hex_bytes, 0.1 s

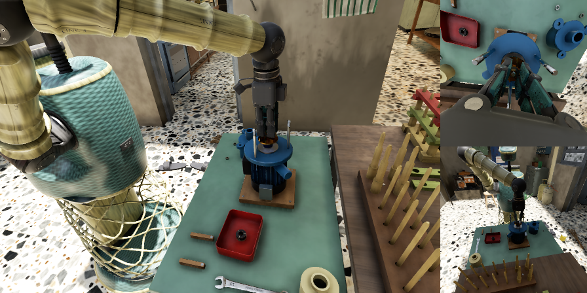R 89 365 593, 0 100 0, 41 0 91, 18. Camera 597, -7 57 82, 99 13 0

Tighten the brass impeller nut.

8078037FF7F4800561D6E
